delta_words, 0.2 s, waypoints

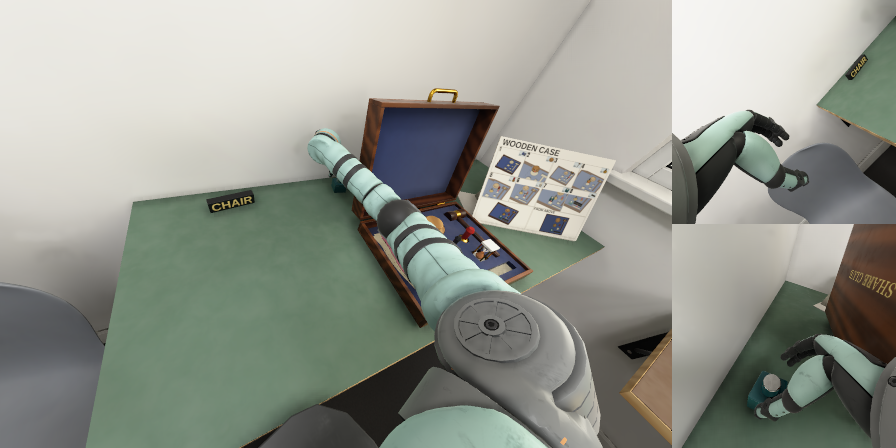R 93 437 676, -9 88 46, 98 0 19, 66, tips 13 0 105, 18 78 106, 3 79 106. L -450 244 8, -9 96 25, 32 26 -91, 49, tips 12 -8 105, 18 -70 105, 3 -70 105. Base. Head -41 35. Camera 505, 12 71 70, 99 -16 0

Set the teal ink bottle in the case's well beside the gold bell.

R left 3 down 24 away 7 cw 3 open 1t500500500i500500500m500500500 L left 1 tipaway 0 close 1t500501500i500500500m500500500 B500500500
